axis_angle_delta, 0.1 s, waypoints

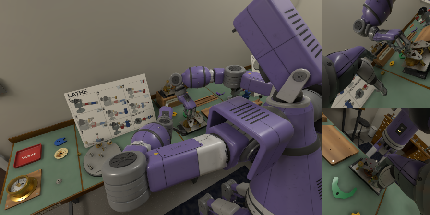R 433 66 76, 0 0 -100, -97 -24 0, 14, tips 15 32 124, 24 61 126, 6 61 125, -10 40 66. L 419 216 120, 42 -19 -89, -74 49 -45, 96, tips 15 12 123, 24 -105 124, 6 -106 125, -10 -40 66. Base. Camera -74 507 713, 66 -34 -67, -46 -89 0

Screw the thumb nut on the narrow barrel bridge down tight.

right position: 0.0 -0.1 0.0; rotation: 0.25 -0.38 -0.89 0.3; gripper: 0.0; thumb: 0.0 0.4 0.0; index: -0.1 -0.5 -0.1; middle: 0.0 -0.5 0.0; ring: 0.0 0.0 -0.1
left position: 0.0 0.0 0.0; rotation: 0.01 0.07 1.00 0.6; thumb: 0.0 0.0 0.0; index: -0.1 0.0 0.0; middle: -0.1 0.0 0.0; ring: 0.0 0.0 0.0
base: 0.0 0.0 0.0
